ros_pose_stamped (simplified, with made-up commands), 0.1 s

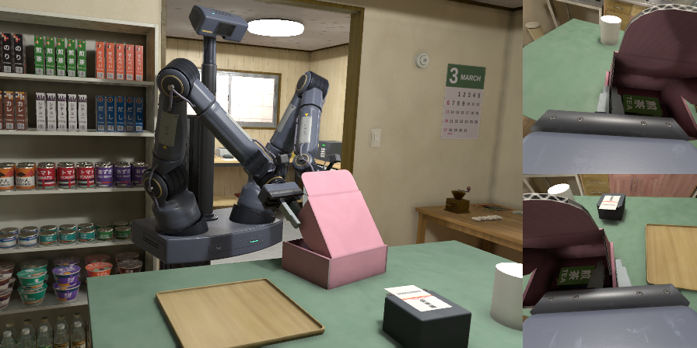R 499 -49 139, 82 -1 -57, -2 -100 0, 20. L 501 150 139, 87 0 -49, 1 -100 1, 2. Base. Camera 1290 -824 417, -77 62 -14, 63 78 4
right_pose: {position: {x: 0.4992, y: -0.0491, z: 0.1390}, orientation: {x: 0.886, y: -0.009, z: 0.464, w: 0.002}}
right_gripper: {position: 0.0203}
left_pose: {position: {x: 0.5014, y: 0.1496, z: 0.1388}, orientation: {x: 0.864, y: 0.007, z: 0.504, w: 0.004}}
left_gripper: {position: 0.0022}
base: {forward: 0.0000, left: 0.0000, turn_left: 0.000}

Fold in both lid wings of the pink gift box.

right_pose: {position: {x: 0.4886, y: -0.0489, z: 0.1474}, orientation: {x: 0.886, y: -0.009, z: 0.465, w: 0.002}}
left_pose: {position: {x: 0.5014, y: 0.1492, z: 0.1396}, orientation: {x: 0.861, y: 0.008, z: 0.508, w: 0.003}}
left_gripper: {position: 0.0040}
base: {forward: 0.0001, left: 0.0001, turn_left: 0.000}
